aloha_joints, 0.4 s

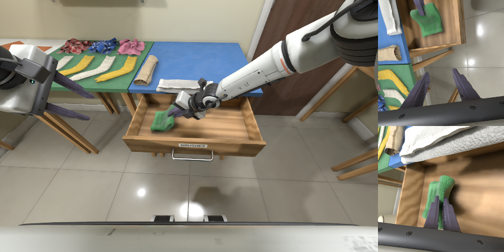R joints 111 2 -146 88 -72 -3 85, 565 80 738, 36 60 -71, -4 -75 -66, 9. L joints 118 78 -99 129 86 -83 -42, 435 316 910, 45 -2 -89, -89 4 -45, 59. Torso joints 218. Base. Head 0 52. Camera 146 0 1180, 62 0 -78, 0 -100 0
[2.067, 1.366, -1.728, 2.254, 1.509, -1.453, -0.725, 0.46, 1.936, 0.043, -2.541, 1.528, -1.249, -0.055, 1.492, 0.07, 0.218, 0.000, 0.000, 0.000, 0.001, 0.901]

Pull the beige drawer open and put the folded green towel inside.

[2.067, 1.365, -1.728, 2.254, 1.509, -1.453, -0.724, 0.46, 1.900, 0.068, -2.562, 1.525, -1.246, -0.096, 1.452, 0.04, 0.218, 0.000, 0.000, 0.000, 0.004, 0.901]
